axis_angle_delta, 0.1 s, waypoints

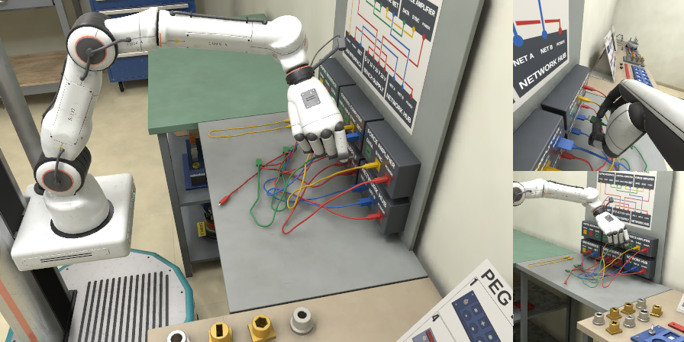R 733 -172 168, 36 -3 -93, -7 -100 1, 1, tips 26 51 155, 26 82 157, 9 64 89, -14 62 79, -32 60 72. Base. Camera 428 -953 775, 11 78 -62, 99 -16 -3

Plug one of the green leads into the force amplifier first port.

position: -2.1 -0.7 2.0; rotation: 0.49 -0.47 0.74 0.1; gripper: 0.0; thumb: 0.1 1.1 -0.6; index: 0.2 -1.0 -0.6; middle: 0.0 0.1 -0.1; ring: 0.0 0.0 0.0; little: 0.0 0.0 -0.1
base: 0.0 0.0 0.0
